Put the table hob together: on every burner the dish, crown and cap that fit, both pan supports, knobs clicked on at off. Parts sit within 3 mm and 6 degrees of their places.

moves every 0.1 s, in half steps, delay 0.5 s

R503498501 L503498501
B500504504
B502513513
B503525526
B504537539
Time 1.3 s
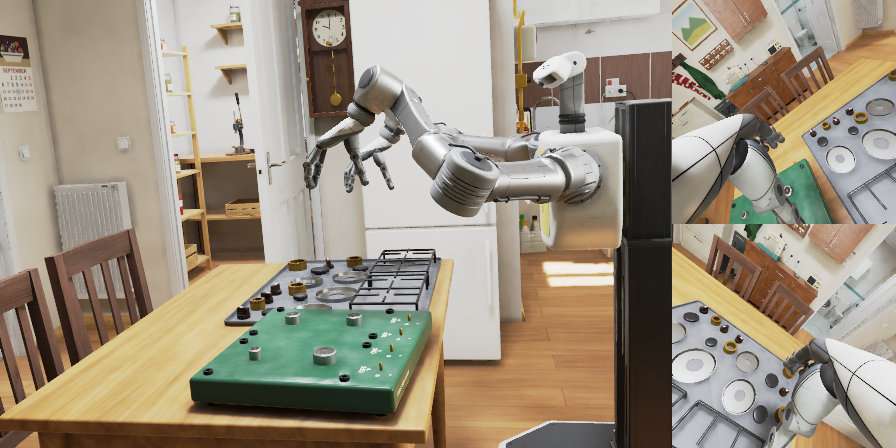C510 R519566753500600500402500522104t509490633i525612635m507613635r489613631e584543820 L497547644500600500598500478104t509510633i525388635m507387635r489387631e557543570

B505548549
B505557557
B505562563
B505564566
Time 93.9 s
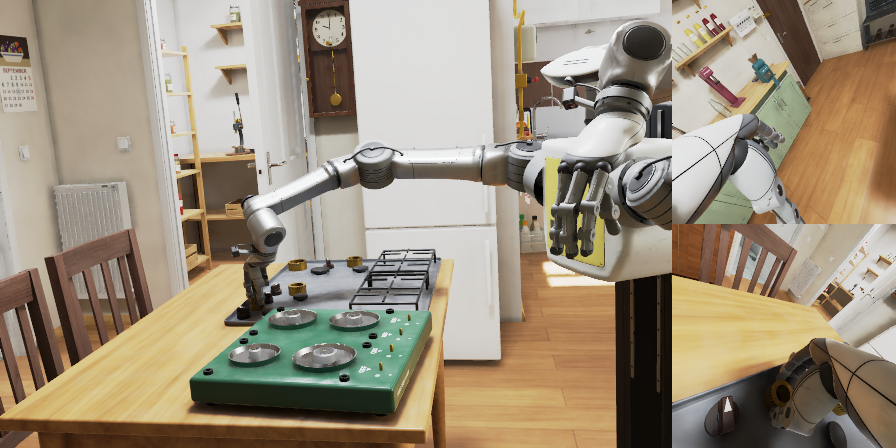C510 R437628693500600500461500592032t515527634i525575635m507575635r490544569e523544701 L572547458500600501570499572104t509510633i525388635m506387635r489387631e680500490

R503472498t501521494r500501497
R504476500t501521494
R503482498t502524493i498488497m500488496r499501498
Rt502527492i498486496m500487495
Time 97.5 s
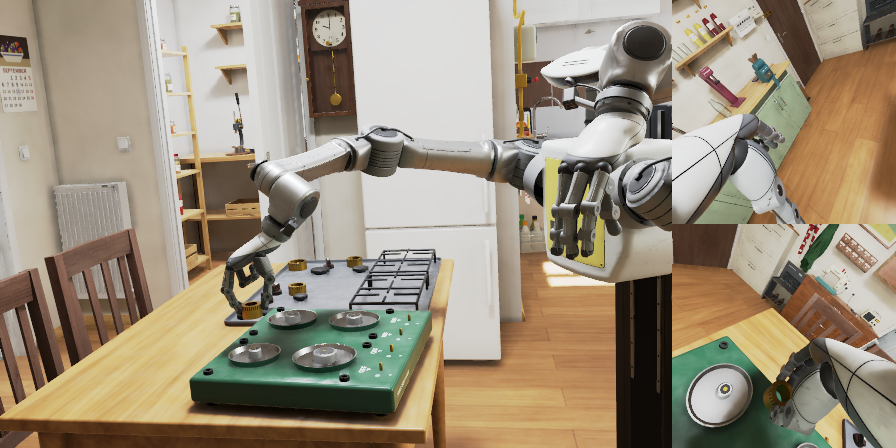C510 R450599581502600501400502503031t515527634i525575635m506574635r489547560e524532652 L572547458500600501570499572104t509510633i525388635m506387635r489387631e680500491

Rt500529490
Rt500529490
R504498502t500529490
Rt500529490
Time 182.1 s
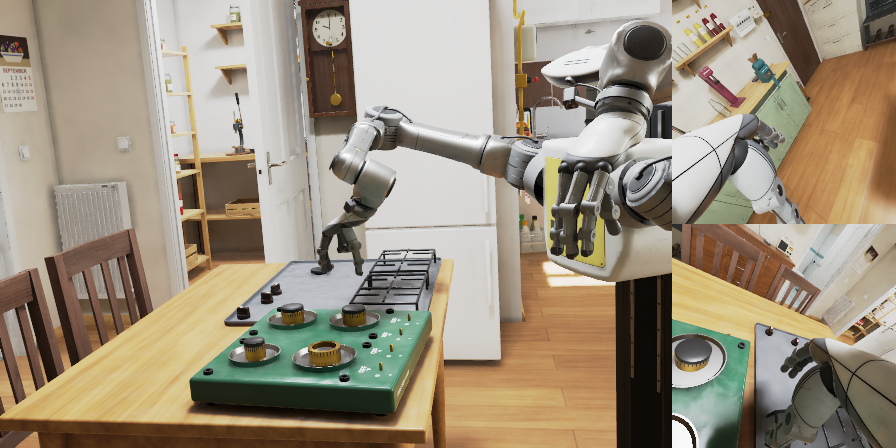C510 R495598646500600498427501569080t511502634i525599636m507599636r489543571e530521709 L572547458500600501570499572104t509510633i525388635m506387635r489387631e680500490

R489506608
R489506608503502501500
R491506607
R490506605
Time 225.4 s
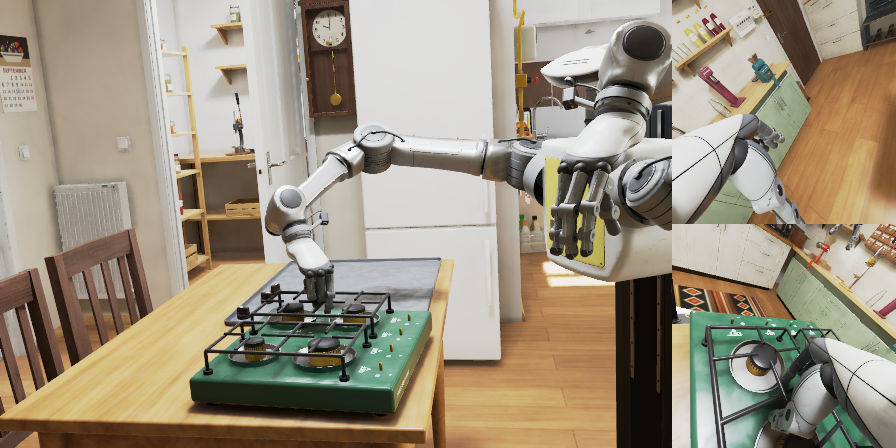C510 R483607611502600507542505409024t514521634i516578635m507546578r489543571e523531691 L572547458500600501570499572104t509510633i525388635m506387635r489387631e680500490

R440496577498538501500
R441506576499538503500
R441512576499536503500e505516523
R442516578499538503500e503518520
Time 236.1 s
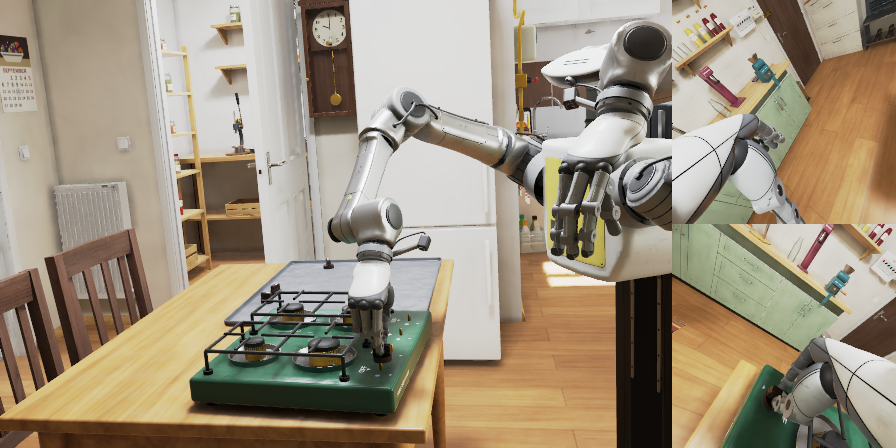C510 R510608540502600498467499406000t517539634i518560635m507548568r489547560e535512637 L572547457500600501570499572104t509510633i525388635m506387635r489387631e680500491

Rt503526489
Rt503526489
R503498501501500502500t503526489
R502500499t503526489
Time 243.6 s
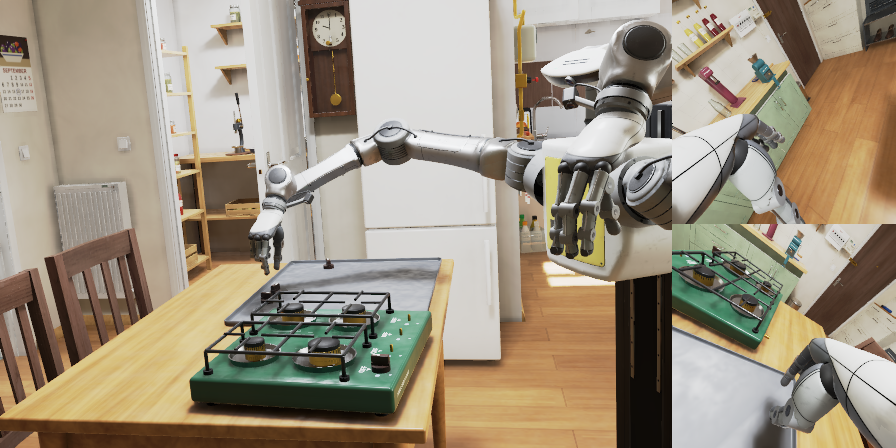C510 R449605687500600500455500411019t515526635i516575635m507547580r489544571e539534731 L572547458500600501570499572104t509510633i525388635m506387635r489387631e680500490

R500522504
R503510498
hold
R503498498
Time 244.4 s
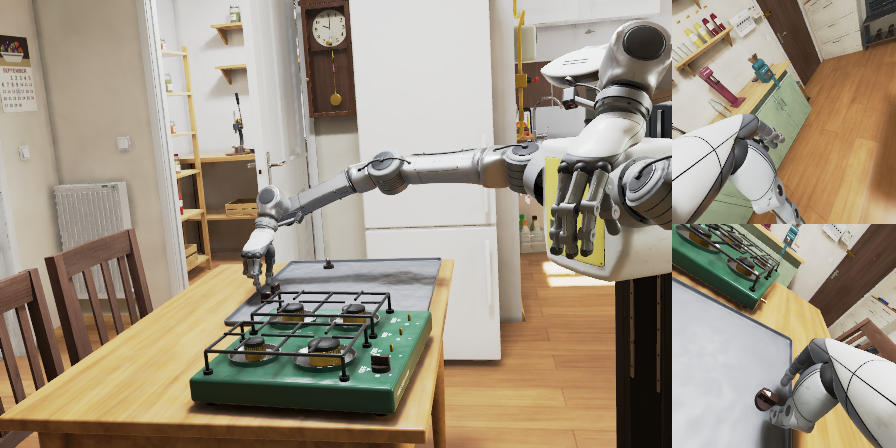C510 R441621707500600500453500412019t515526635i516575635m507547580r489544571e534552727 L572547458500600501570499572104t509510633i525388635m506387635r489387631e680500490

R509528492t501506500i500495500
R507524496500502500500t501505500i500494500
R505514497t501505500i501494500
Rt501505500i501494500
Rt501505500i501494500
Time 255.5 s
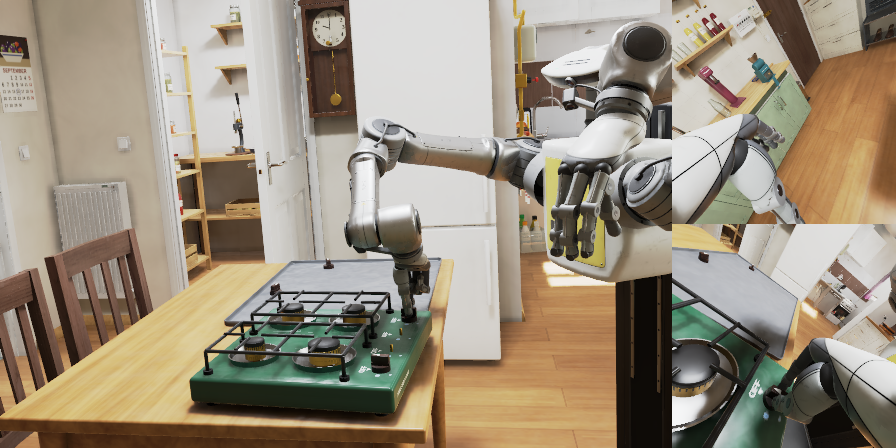C510 R530613605500600502533498594000t517539634i518561635m507549568r489546560e524528654 L572547457500600501570499572104t509510633i525388635m506387635r489387631e680500491

R501494502t500499500i501500500
Ri501501500
hold
Rt500500499i499501499
R501496502t500498499i499503499
R501484502t499494500i499507500m500499503r500499503
R500470504500498500500t499491500i499510500m500500505r500498506e505478504
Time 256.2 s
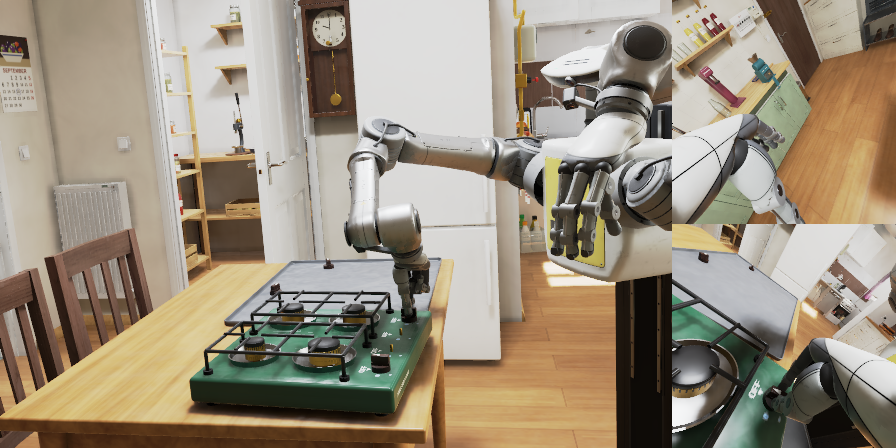C510 R530613605500600502533498594002t516538635i518562636m507549568r489546560e524528654 L572547458500600501570499572104t509510633i525388635m506387635r489387631e680500491

R493456519500494500500t499491500i499509500m500499508r500498508
R478446537500488500500t499495500r500499506
R461448562500482500500m499501504r500499505e508450551
R451458580500476500500m500500502e513442563
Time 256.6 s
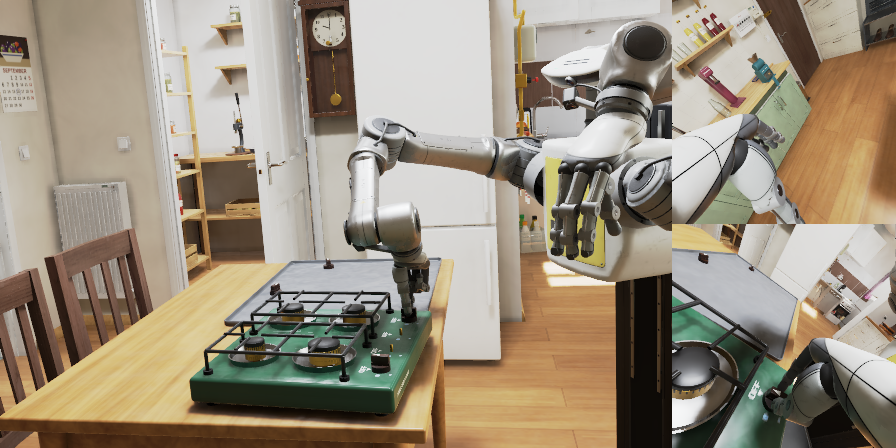C510 R530612605500600502533498594005t516535634i518565635m507549568r489546560e524527654 L572547458500600501570499572104t509510633i525388635m506387635r489387631e680500491

R444468589500472500500m500500502e511456571
R442478592500470500500m500500502e508472577
R441486595503470501500m500500502
R441490595503470501500m500500502
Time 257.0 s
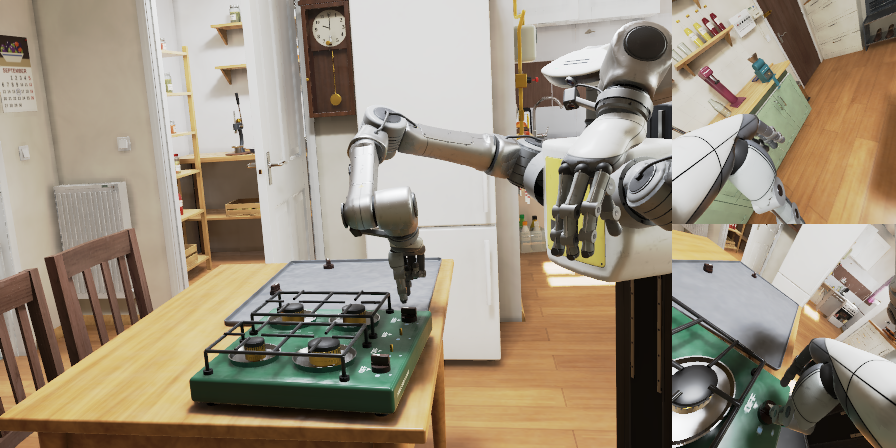C510 R526602610500600501527499596019t515526634i517575635m507547576r489544569e526517662 L572547457500600501570499572104t509510633i525388635m506387635r489387631e680500491

R440494593501470502500
R439498595501470502500
R440502596501470502500
R440504596501470502500e522500573
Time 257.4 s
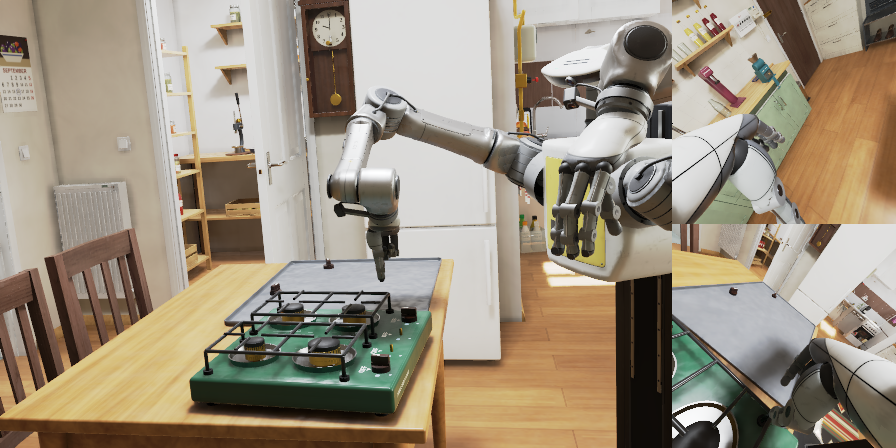C510 R514596629500600500506500600019t515526634i516576635m507548578r489543571e528509679 L572547458500600501570499572104t509510633i525388635m506387635r489387631e680500490

R440506593501470502500e524500570
R440506593501470502500e522514573
R440510593501470502500e523520575
R440512593501470502500
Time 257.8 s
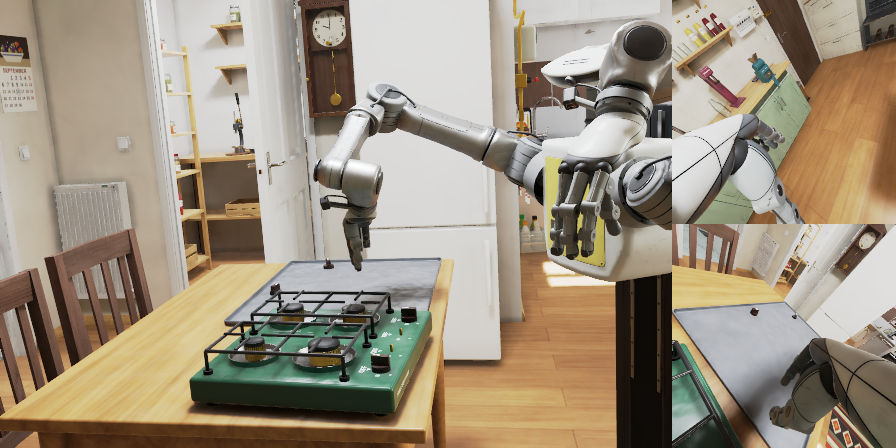C510 R502595646500600500487500599019t515526634i516576635m507547580r489543571e530508693 L572547458500600501570499572104t509510633i525388635m506387635r489387631e680500490

R440514593501470502500
R440514593499470503500
R442518592499470503500
R442520592499470503500
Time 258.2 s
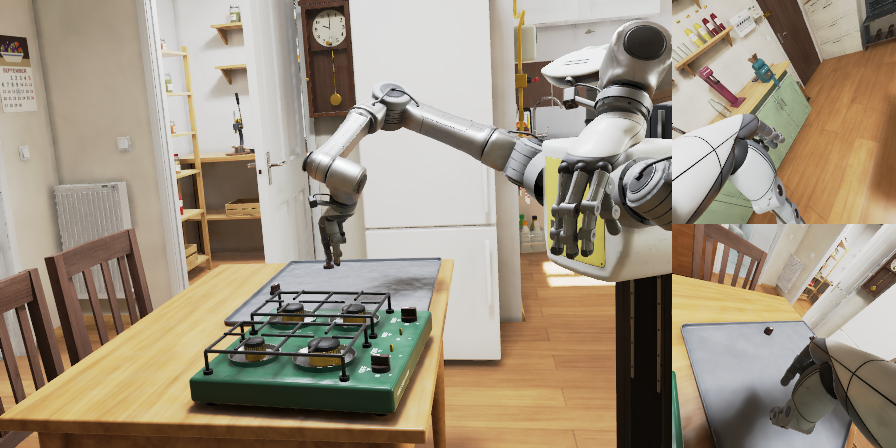C510 R487597669500600500463500593019t515526634i516576635m507547580r489543571e537510714 L572547458500600501570499572104t509510633i525388635m506387635r489387631e680500490

R442522592501470502500
R440524593501470502500
R441530591499470503500e507534526
R443536587499472503500e503534520
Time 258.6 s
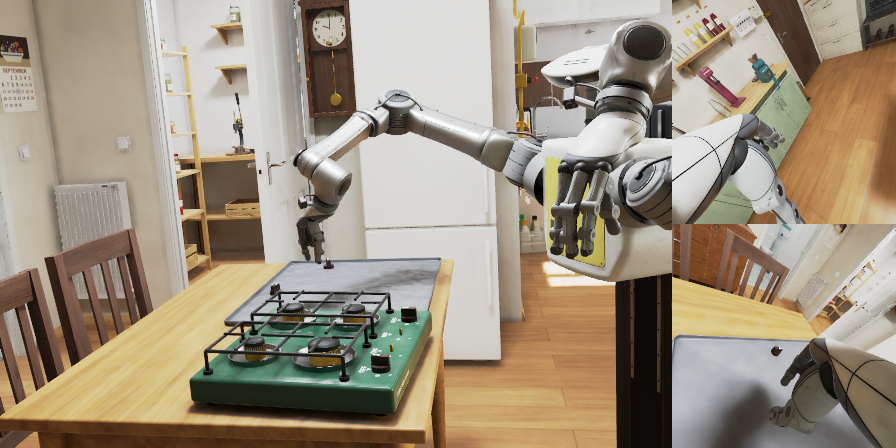C510 R475600686501600500446500584019t515526634i516576635m507547580r489543571e541513724 L572547458500600501570499572104t509510633i525388635m506387635r489387631e680500490

R449540581499474503500e497540514
R456544570499478503500e491546508
R469544549500484504500e488542503
R482542528500490504500e486534497
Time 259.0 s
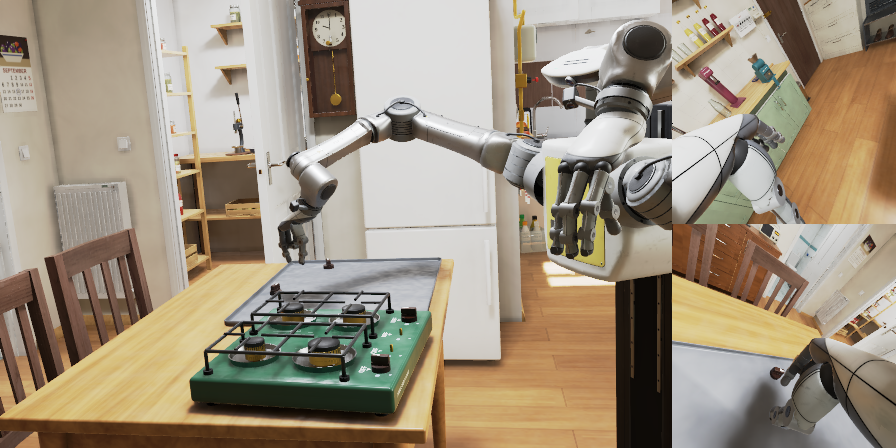C510 R462605706501600501429501570019t515526634i516576635m507547580r489543571e546518734 L572547458500600501570499572104t509510633i525388635m506387635r489387631e680500490

R493530511
R499518503
R502506499499500503500
hold
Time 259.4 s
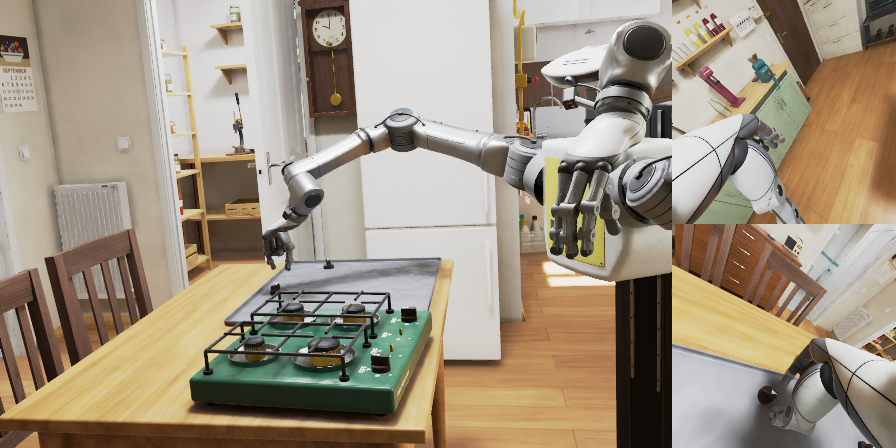C510 R451613723502600500417501555019t515526634i516576635m507547580r489543571e546526737 L572547458500600501570499572104t509510633i525388635m506387635r489387631e680500490

hold
hold
hold
R502496496
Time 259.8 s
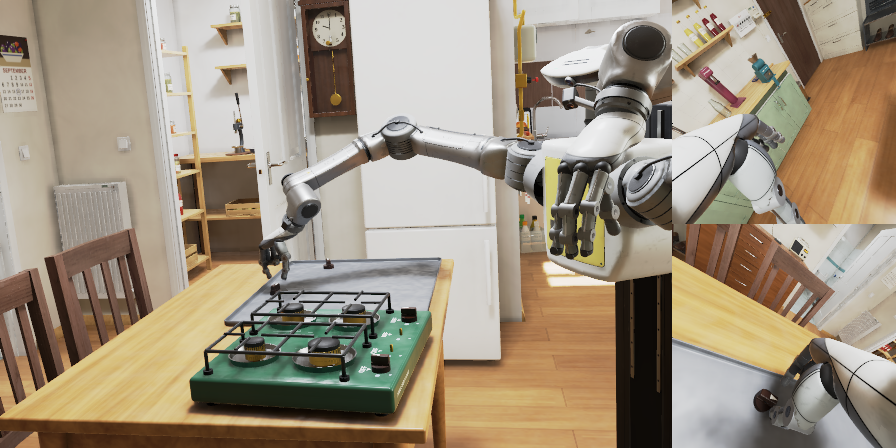C510 R448620727501600500414500552019t515526634i516576635m507547580r489543571e545530737 L572547458500600501570499572104t509510633i525388635m506387635r489387631e680500490

hold
R502496496
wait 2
R503498498
R501506497500498500500t501504500i500498500
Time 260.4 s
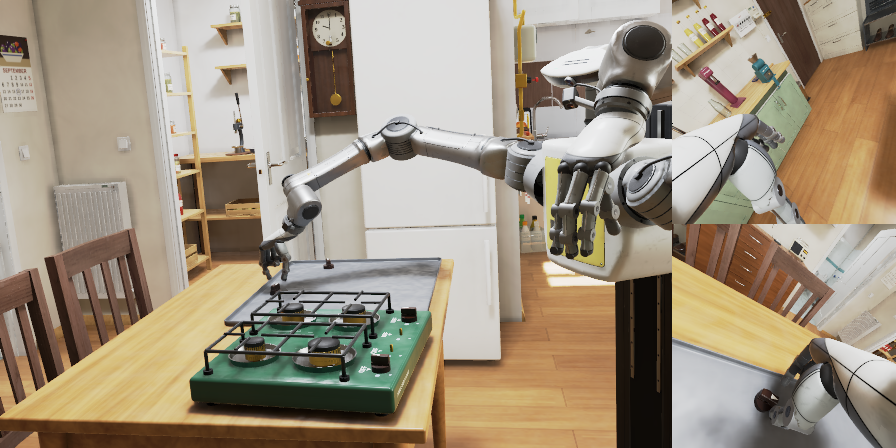C510 R448621727500600500414500551019t515526634i516576635m507547580r489543571e545530738 L572547458500600501570499572104t509510633i525388635m506387635r489387631e680500490

R496518493500494500500t501505500i500497500
R493526493500494500500t501505500i500496500
R497528495500496500500t501504500
R502520496t501504500i500496500
R503508498
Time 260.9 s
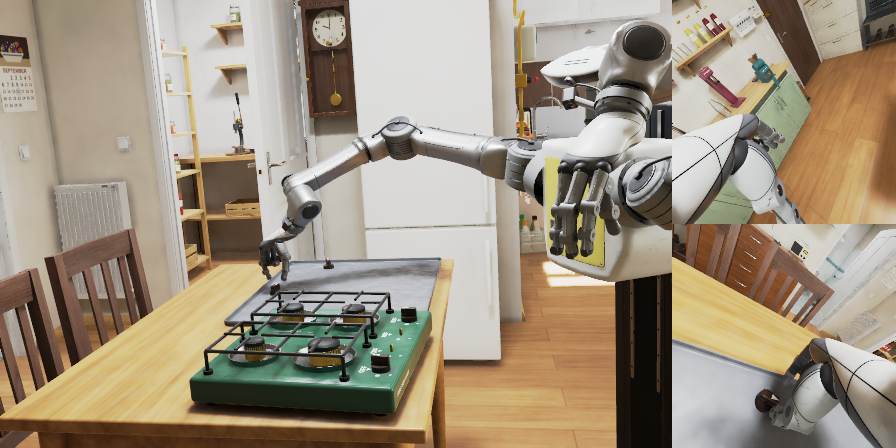C510 R448621726500600500414500551019t515526634i516575635m507547580r489543571e544531737 L572547458500600501570499572104t509510633i525388635m506387635r489387631e680500490

Rt501503500i500496500
Rt501503500i500496500
Rt501504500i500496500
Ri500496500
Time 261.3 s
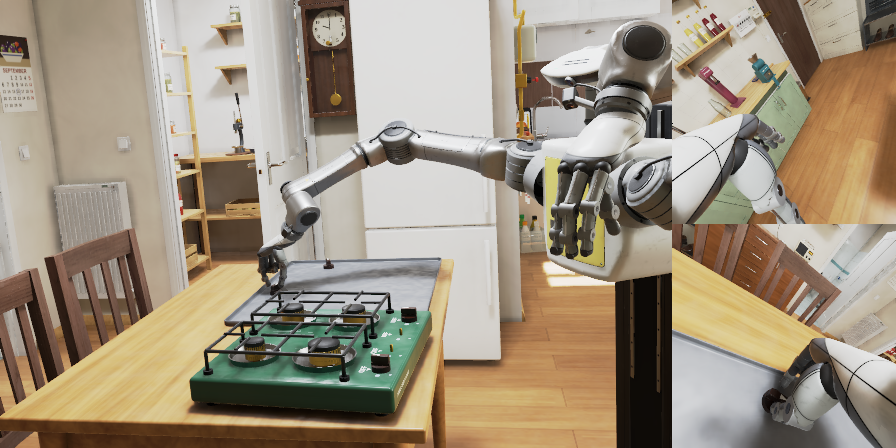C510 R446626725500600500412500548011t516532634i517572635m507547580r489543571e542534736 L572547458500600501570499572104t509510633i525388635m506387635r489387631e680500490

Rt500503500i500496500
Rt500503500i500496500
Rt500504499i501496499
Rt501514495i502486495m500500498r500501498
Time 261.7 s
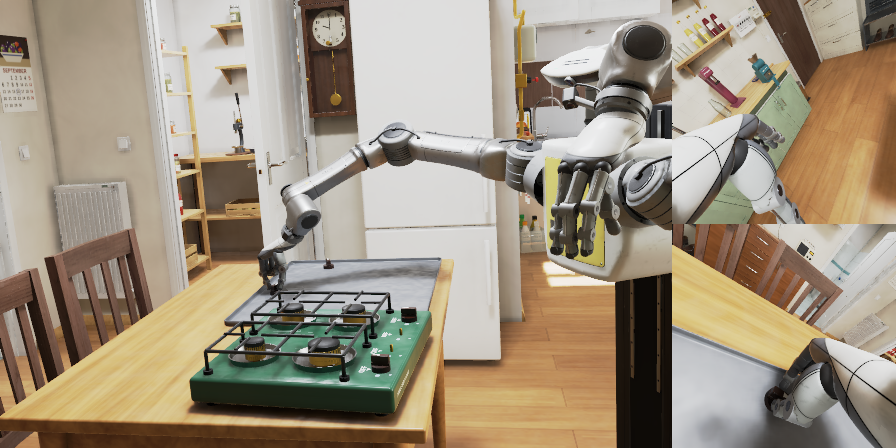C510 R446627725500600500412500548005t516536634i517567635m507547580r489543571e542534736 L572547458500600501570499572104t509510633i525388635m506387635r489387631e680500490

Rt502524490i504477490m500500496r500500497
Rt503526488i505474488r500500497
R503494498t503526489i505473488m500500497r500500497
R503488498t502525489m500500497r500500497
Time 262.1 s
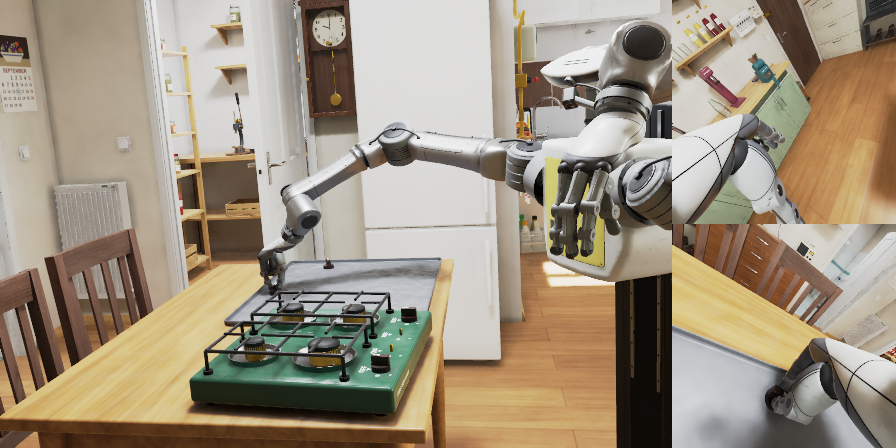C510 R446627725500600500412500548001t517538635i517564636m507547580r489543571e542534736 L572547458500600501570499572104t509510633i525388635m506387635r489387631e680500490

R502482499t502525489m500500497r500500497
R502476499t502526489m500500497r500501497
R503476498t502526489m500500497r500501497
R503480498t502526489m500500497r500501497
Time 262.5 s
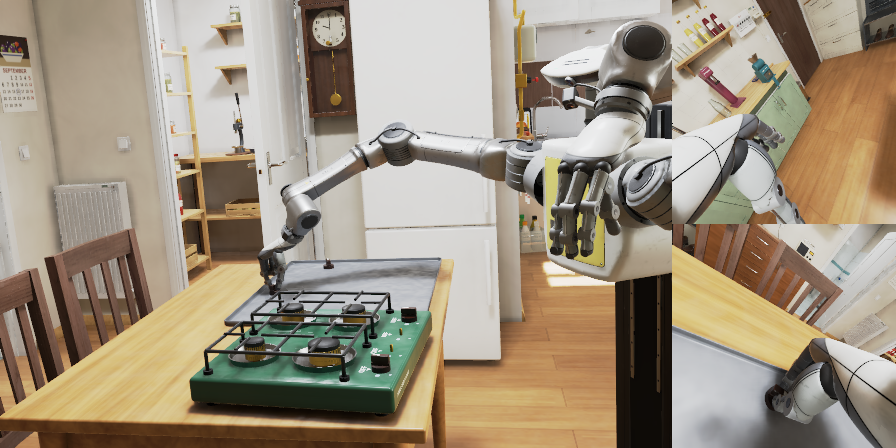C510 R446627725500600500412500548000t517541633i517563635m507548576r489543568e542534736 L572547458500600501570499572104t509510633i525388635m506387635r489387631e680500490

R502488499t503526489m500500497
R502494499t503526489m500500497r500501498
Rt503526489m500501498
Rt503526489r500502499
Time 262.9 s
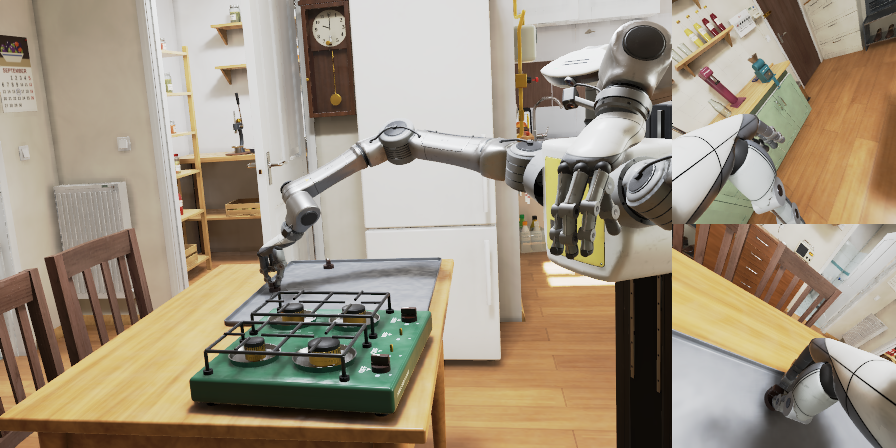C510 R446624725500600500412500548000t517541634i518562635m507548573r489544564e543533737 L572547458500600501570499572104t509510633i525388635m506387635r489387631e680500490

Rt503526489
R503492498t503526489
R503482498t503526489
R503466498t503526489
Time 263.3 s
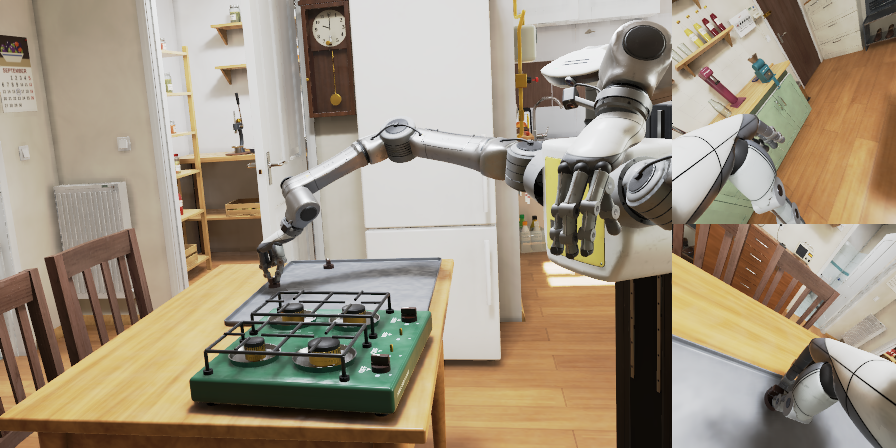C510 R446622725500600500412500548000t517541634i518562635m507548568r489545561e544532737 L572547458500600501570499572104t509510633i525388635m506387635r489387631e680500490

R503452498t503526489
R503436498t503526489
R502422499t503526489
R502418499t503526489
R503422498t503526489e508472497
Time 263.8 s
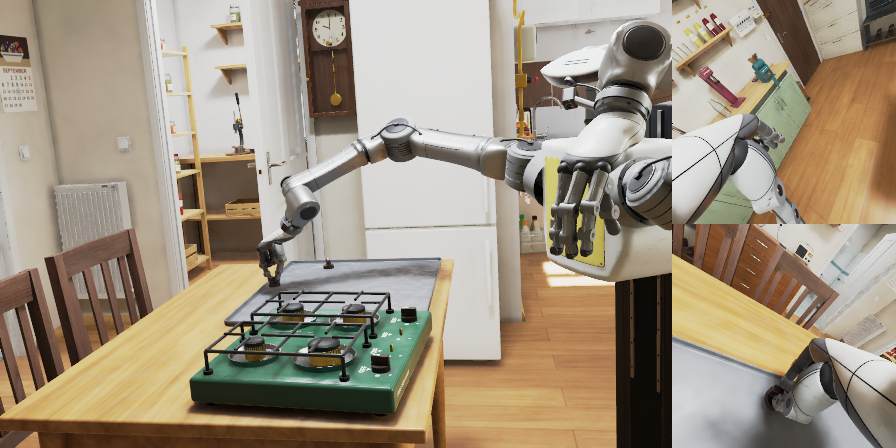C510 R446620725500600500412500548000t517541634i518562635m507549568r489547560e545531738 L572547458500600501570499572104t509510633i525388635m506387635r489387631e680500490

R503434498t503526489
R503448498t503526489
R502464499t503526489
R502478499t503526489
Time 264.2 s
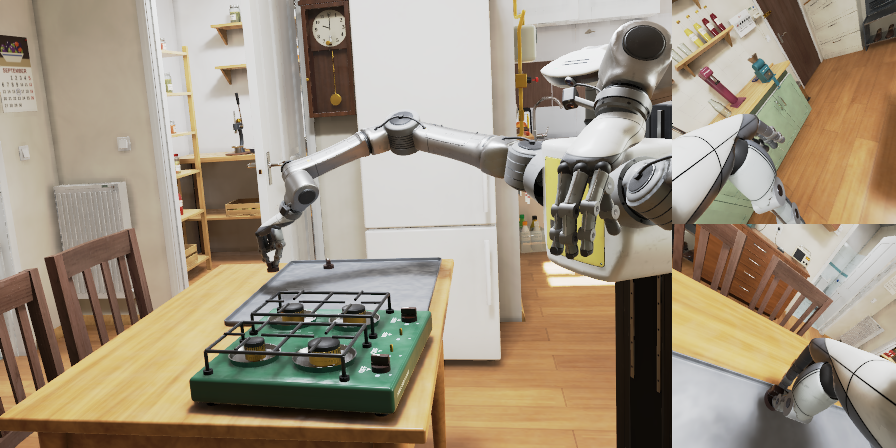C510 R446608725500600500412500548000t517541634i518562635m507549568r489547560e547527739 L572547458500600501570499572104t509510633i525388635m506387635r489387631e680500490

R502488499t503526489
Rt503526489
R503496498t503526489
Rt504526489
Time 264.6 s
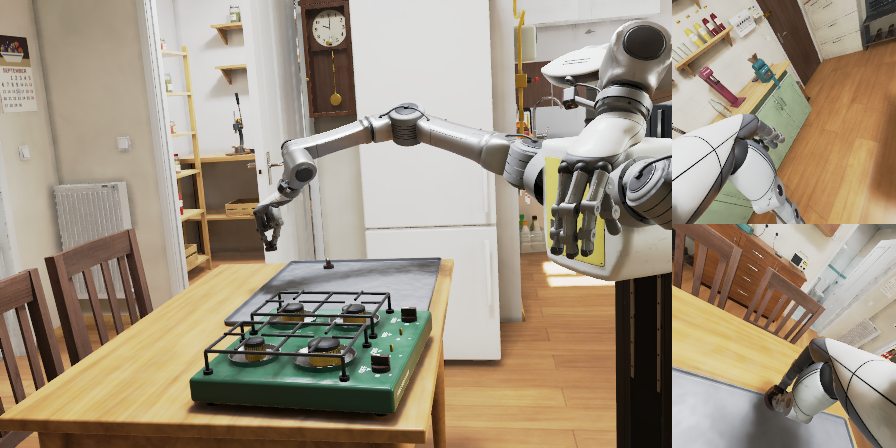C510 R446593725500600500412500548000t517541634i518562635m507549568r489547560e550521740 L572547458500600501570499572104t509510633i525388635m506387635r489387631e680500490

Rt504526489
Rt504526489 B500499497
Rt504526489 B499498487
Rt504526489 B499496472
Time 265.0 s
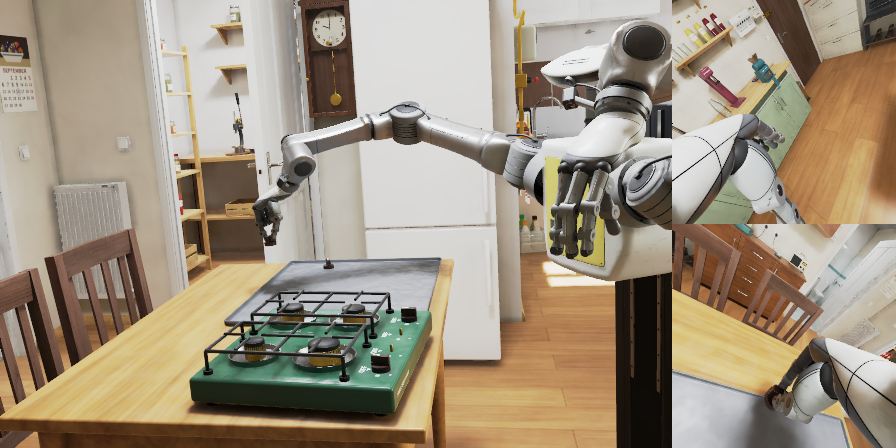C510 R446592725500600500412500548000t517541634i518562635m507549568r489547560e550521740 L572547458500600501570499572104t509510633i525388635m506387635r489387631e680500490

B498494458
B497492446
B497490436
B497489430
B497488426
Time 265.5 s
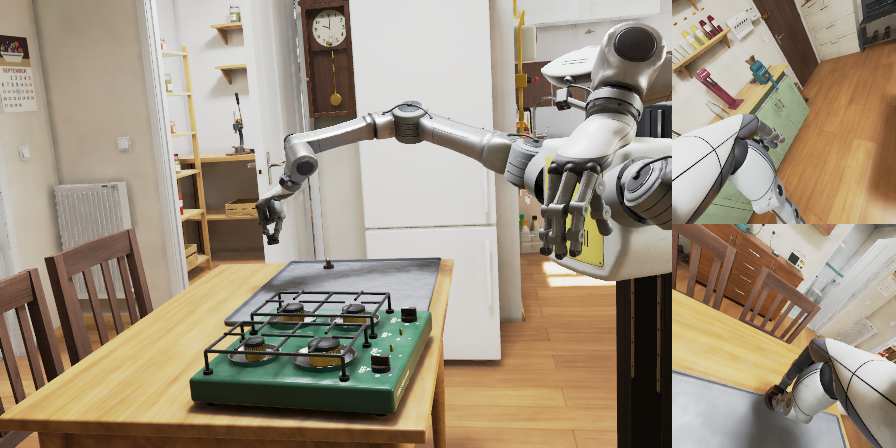C510 R451591734500600500414500552000t517541634i518562635m507549568r489547560e555521745 L566547462500600501572499569104t509510633i525388635m506387635r489387631e674500490

B496488425
B496489427
B496490434
B497491442
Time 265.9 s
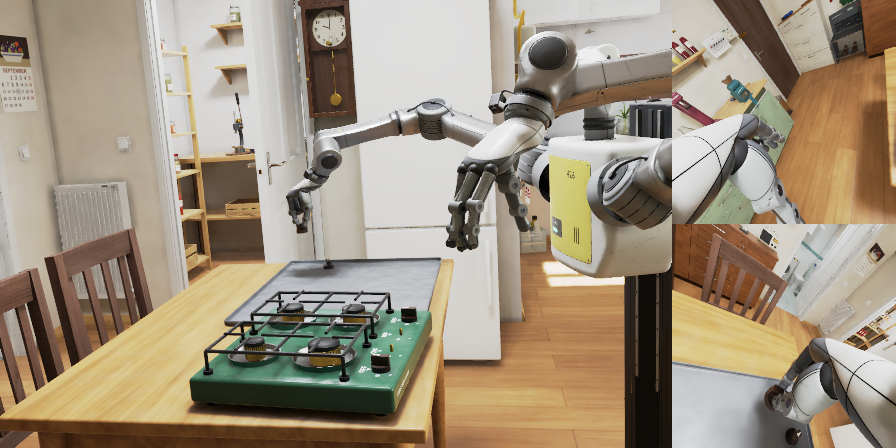C510 R470591767500600500423500564000t517541634i518562635m507549568r489547560e571521758 L542547480500600501582499557104t509510633i525388635m506387635r489387631e657500491

B498493454
B498495467
B499497482
hold
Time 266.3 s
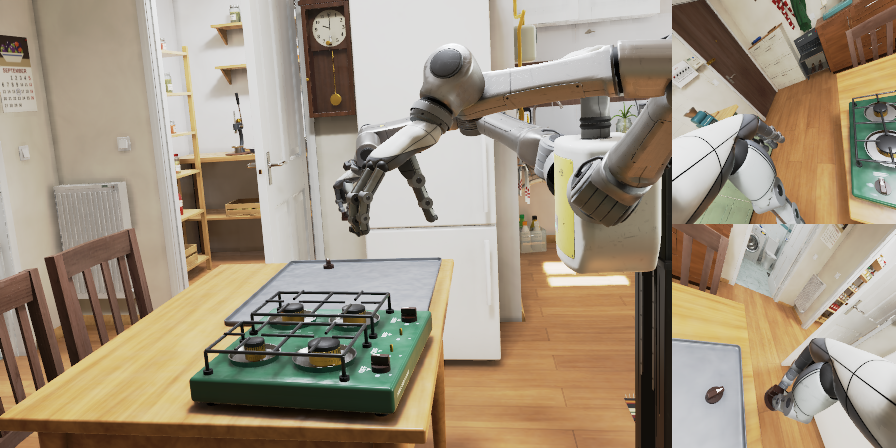C510 R506592808500600500439500579000t517541634i518562635m507549568r489547560e603521778 L515547512501600501592499538104t509510633i525388635m506387635r489387631e629500498

hold
hold
hold
hold
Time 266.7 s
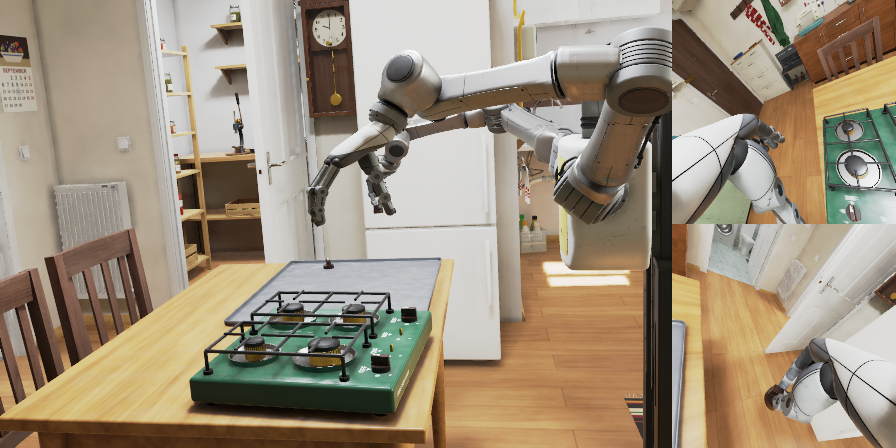C510 R530592828500600500449500586000t517541634i518562635m507549568r489547560e627521787 L502547534501600500596499526104t509510633i525388635m506387635r489387631e610500506

hold
B500500499
B499500499
hold
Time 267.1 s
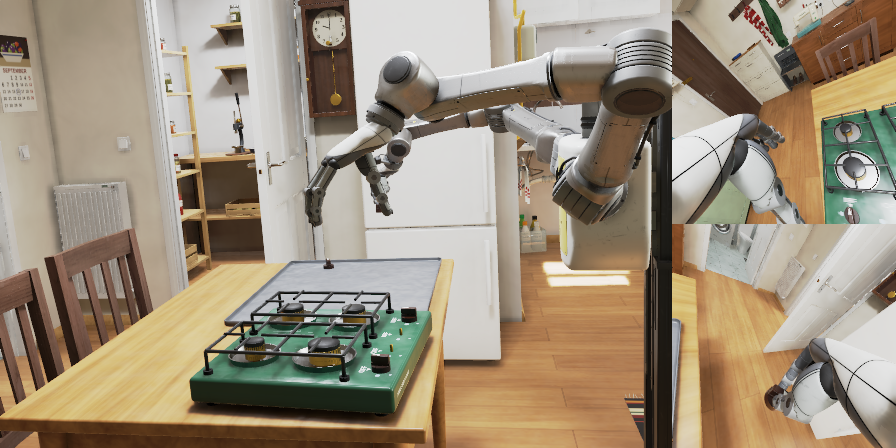C510 R530591827500600500449500586000t517541634i518562635m507549568r489547560e627521787 L502547533501600501597499526104t509510633i525388635m506387635r489387631e610500507

hold
hold
hold
hold
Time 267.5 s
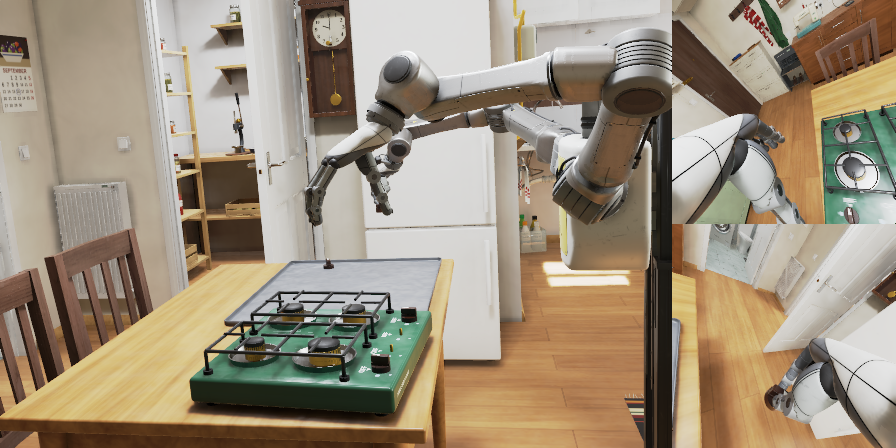C510 R531591828500600500449500586000t517541634i518562635m507549568r489547560e627521787 L502547534501600501597499526104t509510633i525388635m506387635r489387631e610500507

B501499500
B502498500
hold
hold
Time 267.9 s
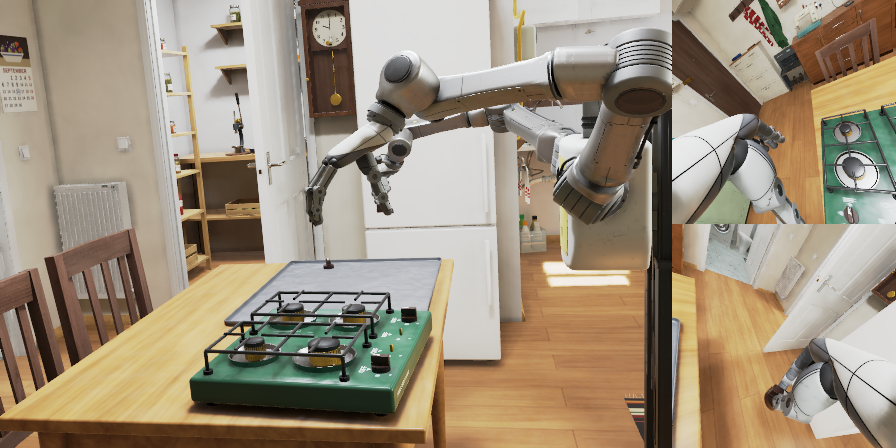C510 R531591828500600500449500586000t517541634i518562635m507549568r489547560e627521787 L502547534501600501597499526104t509510633i525388635m506387635r489387631e610500507

hold
hold
B500502503
B500510516
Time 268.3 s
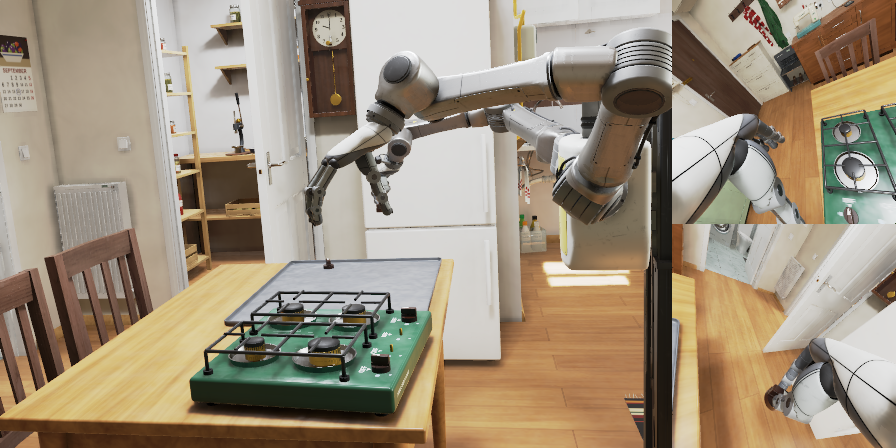C510 R530591828500600500449500586000t517541634i518562635m507549568r489547560e627521788 L502547534501600501597499526104t509510633i525388635m506387635r489387631e610500507

B501521534
B501529547
B501531550
B500527543
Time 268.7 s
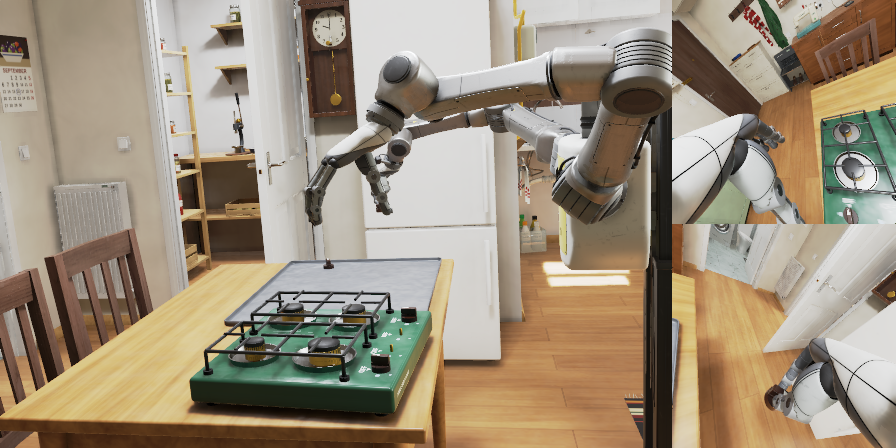C510 R530591828500600500449500586000t517541634i518562635m507549568r489547560e627521788 L502547534501600501597499526104t509510633i525388635m506387635r489387631e610500507

B500517527
hold
hold
hold
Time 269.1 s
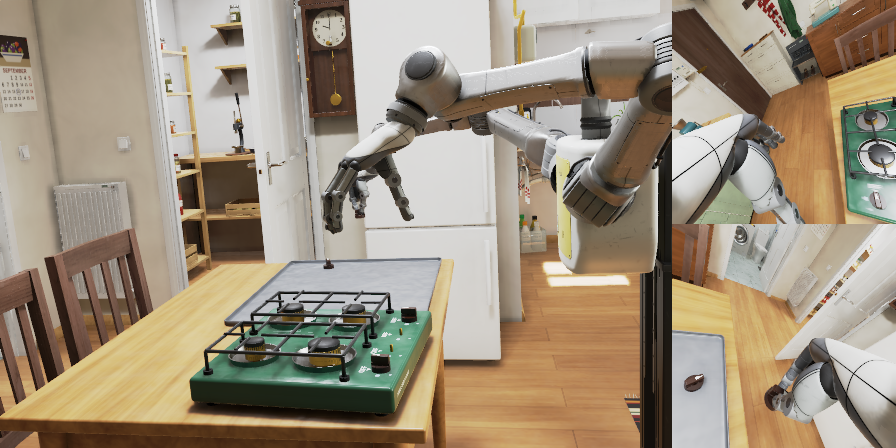C510 R504591800500600500439500579000t517541634i518562635m507549568r489547560e605521773 L512548505501600501593499538104t509510633i525388635m506387635r489387631e623500492

hold
hold
hold
hold
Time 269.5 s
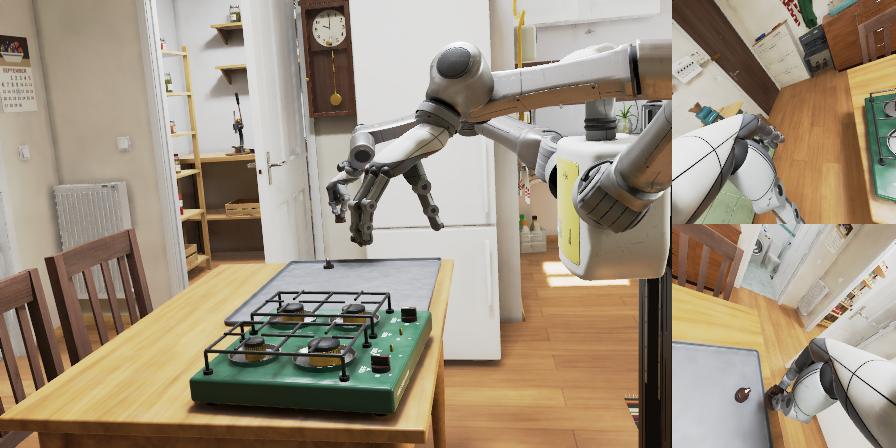C510 R496591789500600500436500577000t517541634i518562635m507549568r489547560e598521766 L518547494500600501591499542104t509510633i525388635m506387635r489387631e629500487

hold
hold
hold
R501484494500502500500 L510500489500498500500
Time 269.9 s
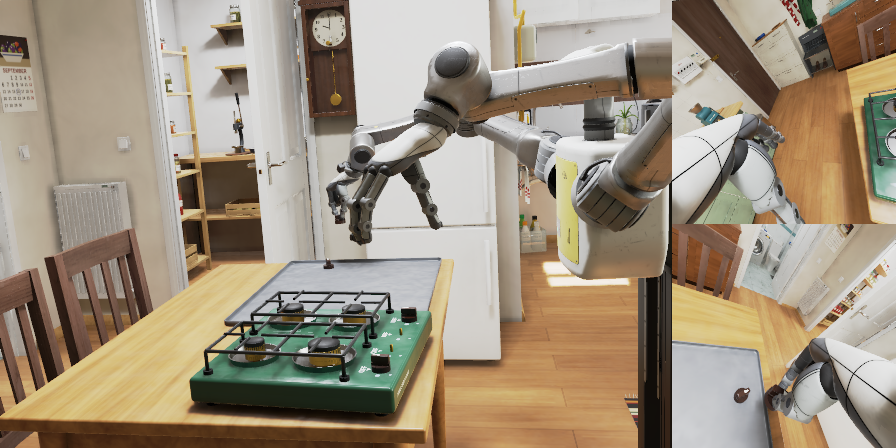C510 R496591789500600500435500576000t517541634i518562635m507549568r489547560e598521766 L517547495500600501591499542104t509510633i525388635m506387635r489387631e629500487

R504470488500506500500 L517498478500494500500
R504456469500516500500t506525489i504473487 L527498464500490500500
R508452448500528500500t506525489 L539500452500486500500
R507454420500540500500t506525489 L550500441500484500500
